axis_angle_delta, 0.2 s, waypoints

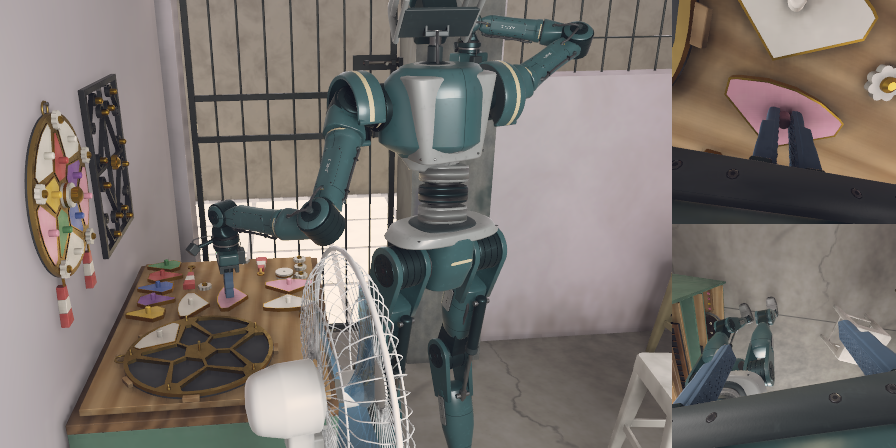R 285 -304 455, 0 0 -100, 0 -100 0, 110. L 138 529 40, 0 1 -100, 98 -19 0, 12. Base. Camera -1290 934 753, 84 -42 -34, -45 -89 -1

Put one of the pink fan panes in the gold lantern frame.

left position: -0.4 0.1 0.3; rotation: 0.01 0.01 1.00 1.0; gripper: 0.0
base: 0.0 0.0 0.0
